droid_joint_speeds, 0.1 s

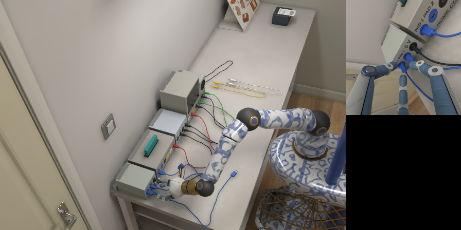R joints -33 65 37 73 67 -64 118, 616 466 900, 87 2 -48, -48 0 -87, 29, tips 0 -23 147, 20 11 147, -20 11 147. Torso joints 512. Base. Camera 68 1230 2287, 35 -61 -71, -90 -43 -8

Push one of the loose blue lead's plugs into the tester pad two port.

[-0.17, 0.21, -0.37, 0.16, -0.72, -0.37, 0.79, 0.79, 0.000, 0.000, 0.000, 0.000, 0.000, 0.000, 0.000, 0.000, 0.000, 0.000, 0.000, 0.000, 0.00]
